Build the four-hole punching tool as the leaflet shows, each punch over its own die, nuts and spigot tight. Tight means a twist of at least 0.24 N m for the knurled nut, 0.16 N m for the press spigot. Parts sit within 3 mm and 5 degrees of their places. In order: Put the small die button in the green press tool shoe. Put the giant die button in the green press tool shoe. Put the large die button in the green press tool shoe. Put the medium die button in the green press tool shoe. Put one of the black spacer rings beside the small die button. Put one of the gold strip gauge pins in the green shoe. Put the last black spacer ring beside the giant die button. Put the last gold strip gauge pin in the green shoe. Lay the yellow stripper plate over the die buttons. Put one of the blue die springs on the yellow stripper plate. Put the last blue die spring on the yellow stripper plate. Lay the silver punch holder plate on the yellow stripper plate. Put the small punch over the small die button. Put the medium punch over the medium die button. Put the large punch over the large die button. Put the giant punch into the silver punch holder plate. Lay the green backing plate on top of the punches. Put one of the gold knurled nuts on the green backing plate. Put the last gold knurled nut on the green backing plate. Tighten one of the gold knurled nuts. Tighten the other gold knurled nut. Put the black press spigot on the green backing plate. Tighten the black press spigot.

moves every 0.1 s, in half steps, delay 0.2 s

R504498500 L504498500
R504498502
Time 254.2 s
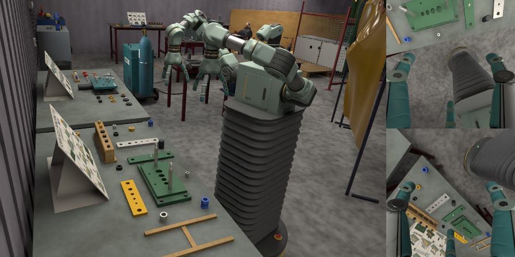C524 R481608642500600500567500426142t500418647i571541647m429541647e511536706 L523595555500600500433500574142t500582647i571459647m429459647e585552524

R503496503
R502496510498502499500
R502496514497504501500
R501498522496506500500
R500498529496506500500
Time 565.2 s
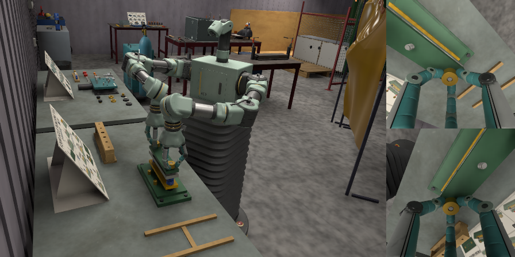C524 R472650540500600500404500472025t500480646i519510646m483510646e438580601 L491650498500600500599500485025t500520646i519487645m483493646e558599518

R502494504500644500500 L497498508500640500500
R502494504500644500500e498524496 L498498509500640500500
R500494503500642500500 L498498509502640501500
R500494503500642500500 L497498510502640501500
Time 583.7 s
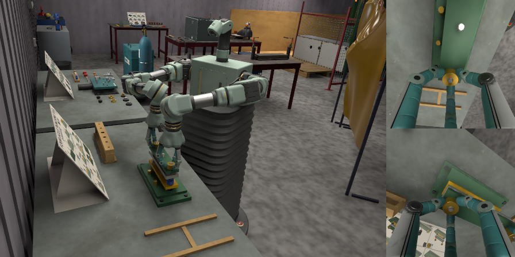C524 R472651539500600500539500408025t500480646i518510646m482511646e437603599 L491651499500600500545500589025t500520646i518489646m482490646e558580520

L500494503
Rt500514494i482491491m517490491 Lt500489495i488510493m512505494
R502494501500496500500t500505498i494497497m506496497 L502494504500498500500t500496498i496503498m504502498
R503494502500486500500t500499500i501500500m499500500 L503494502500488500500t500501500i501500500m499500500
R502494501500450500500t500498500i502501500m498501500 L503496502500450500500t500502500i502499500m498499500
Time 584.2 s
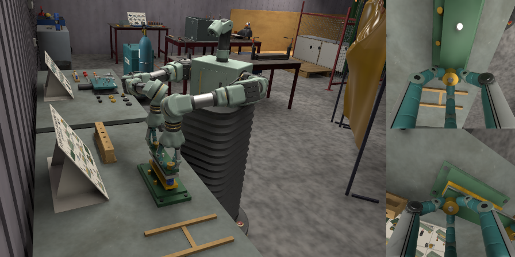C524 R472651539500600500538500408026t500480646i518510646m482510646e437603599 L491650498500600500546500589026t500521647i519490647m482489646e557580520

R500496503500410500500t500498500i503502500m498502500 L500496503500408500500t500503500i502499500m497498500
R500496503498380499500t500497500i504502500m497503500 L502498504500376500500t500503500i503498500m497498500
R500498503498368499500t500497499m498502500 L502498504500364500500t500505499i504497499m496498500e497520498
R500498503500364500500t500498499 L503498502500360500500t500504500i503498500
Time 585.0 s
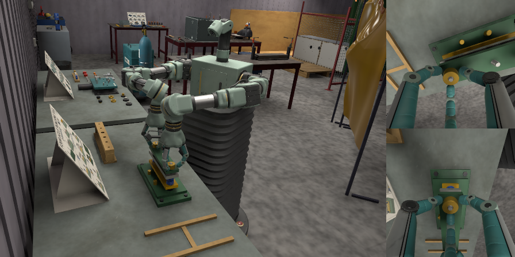C524 R472650539500600500599500512038t500473646i523513646m477514646e436594600 L491650498500600500425500566040t500528647i525486647m476486647e558582519

R500496503500362500500t500499500 L499498504500360500500
R500496503498362499500 L500498503500358500500
R502498501498362499500 L500496503500358500500
R500498503500362500500 L502498501500358500500
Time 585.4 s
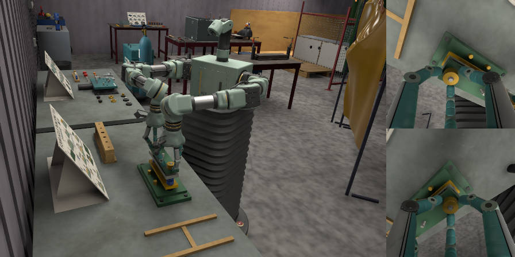C524 R472650539500600500556500583039t500472646i524513646m476514646e436589600 L491650498500600500401500486040t500528647i524486647m476486647e558584519

R500498503500362500500 L500498503500360500500
R500496503500362500500 L500498503500360500500
R500498503500362500500e506488499 L502496504500360500500
R500496503500362500500 L500496503498360499500
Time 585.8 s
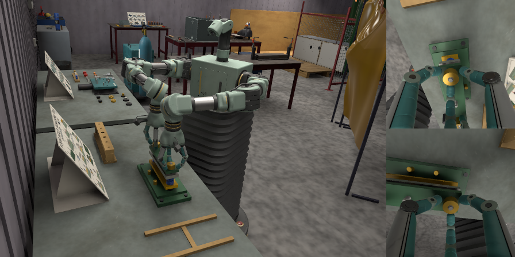C524 R472650539500600501475499597039t500472646i524513646m476514646e437584600 L491650498500600500447500415040t500528647i524486647m476486647e559586519

R500498503500362500500 L500498503500360500500
R502496501498360499500 L499498504500358500500
R500498503498360499500 L501498506500358500500e493528500
R500498503500362500500 L502498504500358500500
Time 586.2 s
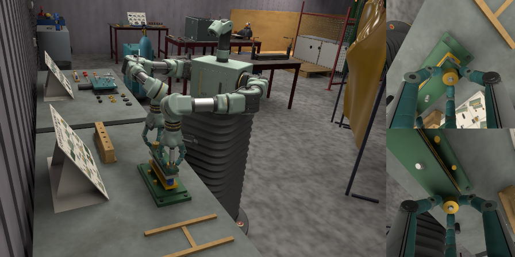C524 R472650539500600500411500545039t500472646i524513646m476514646e438581600 L490650498500600500530500405040t500528647i524486647m476486647e559589518

R500496503500362500500 L502498501500360500500
R500498503500362500500 L502498501500360500500
R499498504500362500500 L500498503500360500500
R499498504500362500500 L502498504500360500500
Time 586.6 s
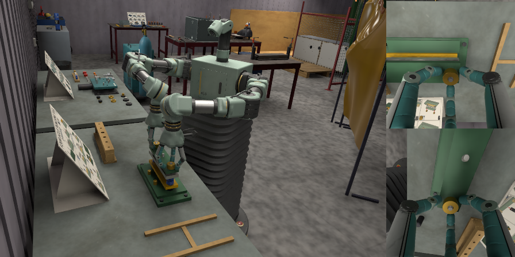C524 R472650539500600500407500462039t500472646i524513646m476514646e439578600 L491650498500600500592500461040t500528647i524486647m476486647e559593518

R499496504500370500500 L502498504500368500500
R500496503500408500500 L502498504500408500500
L500496503500452500500
hold
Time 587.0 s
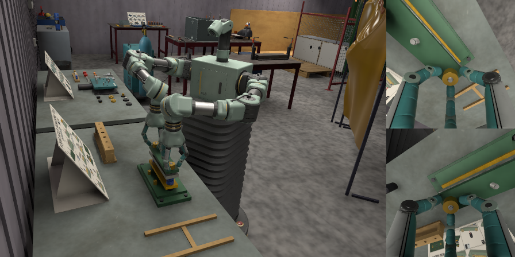C524 R472650539500600500460500408039t500472646i524513646m476514646e439576600 L491650498500600500593500537040t500528647i524486647m476486647e559596518

R500498503500498500500
hold
hold
R500498503500504500500t500504500i497499500m503498500 L502498504500504500500t500495500i496502500m504503500
R500498503500506500500i496498500 L502496504500506500500t500494500i496503500m505503500
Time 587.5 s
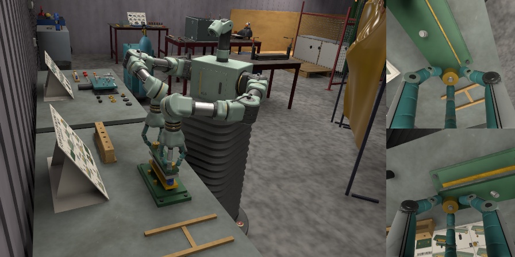C524 R472650539500600500466500406039t500472646i524513646m476514646e440576600 L491650498500600500590500543040t500528647i524486647m476486647e559596518

R500498503500508500500t500504500m503498500 L502496504500508500500t500494500i496503500m505503500
R502498501500508500500t500504500i497498500m503498500 L502496504500508500500t500494500i496503500m505503500
R502498501500508500500t500504500i497498500m503498500 L502498504500508500500t500494500i496502500m505503500
R502498504500514500500t500499500i496498500m503498500 L500498503500516500500t500498499i499501499m502501499
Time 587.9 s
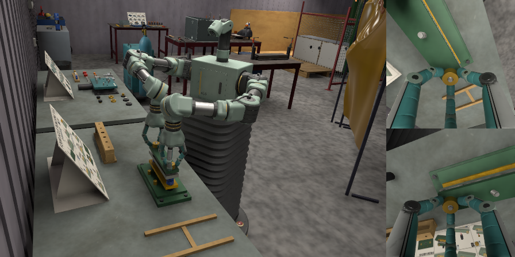C524 R472650539500600500462500408031t500476646i520512646m480512646e440576600 L491650498500600500592500540029t500522647i520489647m480489647e559596518

R502498504500546500500t500499500i496498500m499500500e497518498 L500498503500546500500t500492496i490506495m511506494
R502500504500584500500t500505498i495497498m505497498 L499498502500582500500t500485492i481512489m520511488
R499500504500618500500t500513495i486492493m514491493 L500496503500614500500t500480490i476515485m526514484
R499498504500636500500t500519492i479488487m523486487 L500496503500632500500t500481490i477514486m525513485
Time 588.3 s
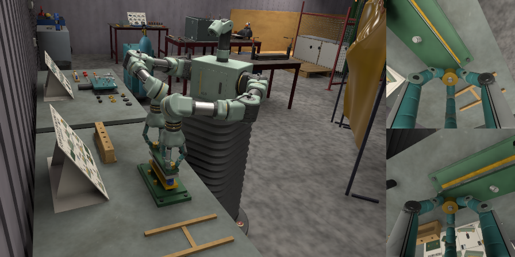C524 R472650539500600500440500420029t500477646i518510647m480512647e439578600 L491650498500600500599500516026t500520646i518489646m481490646e559595518

R499496504499642502500t500519491i477488485m523485485 L500496503499640502500
R499496504499644502500m522485486 L500496503499644502500m524513486
R499496504500646500500i477489486 L500494503500644500500t500482491
R502494504500646500500 L502494504500644500500
